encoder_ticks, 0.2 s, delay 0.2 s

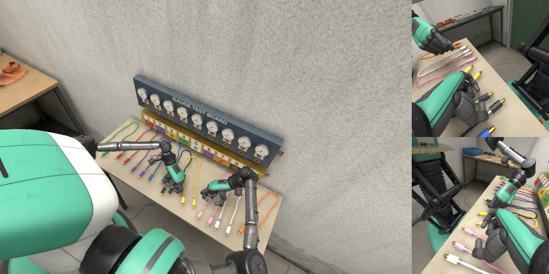R joints 42 43 -44 79 99 -99 -61, 382 -208 81, -47 -4 -88, -9 100 0, 15, tips 17 26 107, 17 68 107, 6 43 74, -10 40 66, -22 39 60. L joints 53 24 -73 76 97 -72 -51, 371 -5 17, -37 5 -93, 13 99 1, 15, tips 17 -26 106, 17 -68 108, 6 -43 74, -10 -40 66, -21 -39 60. Torso joints 319. Base. Camera 28 -289 967, 59 24 -77, 48 -88 8
2521,2532,1543,2945,3170,919,1359,15,17,26,107,17,68,107,6,43,74,-10,40,66,-22,39,60,2647,2322,1215,2911,3155,1231,1465,15,17,-26,106,17,-68,108,6,-43,74,-10,-40,66,-21,-39,60,319,0,0,2048

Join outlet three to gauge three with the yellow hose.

2521,2532,1543,2943,3169,920,1357,15,16,25,106,17,68,107,6,44,74,-10,41,66,-21,39,60,2642,2303,1195,2893,3144,1267,1461,15,17,-26,106,17,-68,108,6,-43,74,-10,-40,66,-21,-39,60,320,0,0,2048
